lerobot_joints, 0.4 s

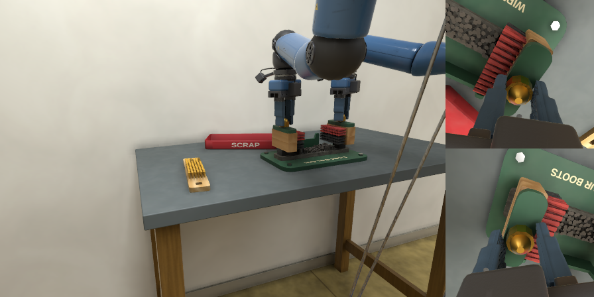R joints -15 9 97 0 -106 166, 471 -108 951, 0 0 -100, -48 87 0, 37. L joints -16 9 97 0 -106 -146, 473 107 952, 0 0 -100, -32 95 0, 30. Torso joints 812. Base. Camera -257 553 1083, 92 -31 -25, -33 -94 -3
{"right_j1.pos": -15.4, "right_j2.pos": 8.7, "right_j3.pos": 97.4, "right_j4.pos": 0.0, "right_j5.pos": -106.3, "right_j6.pos": 166.4, "right_grip.pos": 39, "left_j1.pos": -15.5, "left_j2.pos": 8.9, "left_j3.pos": 97.3, "left_j4.pos": 0.0, "left_j5.pos": -106.3, "left_j6.pos": -145.6, "left_grip.pos": 32, "t1.pos": 811.6, "forward.pos": 0.0, "left.pos": 0.0, "turn_left.pos": 0.0}

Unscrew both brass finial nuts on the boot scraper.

{"right_j1.pos": -15.4, "right_j2.pos": 8.7, "right_j3.pos": 97.4, "right_j4.pos": 0.0, "right_j5.pos": -106.4, "right_j6.pos": 168.1, "right_grip.pos": 17, "left_j1.pos": -15.5, "left_j2.pos": 8.9, "left_j3.pos": 97.2, "left_j4.pos": 0.0, "left_j5.pos": -106.2, "left_j6.pos": -147.1, "left_grip.pos": 17, "t1.pos": 811.6, "forward.pos": 0.0, "left.pos": -0.1, "turn_left.pos": 0.0}
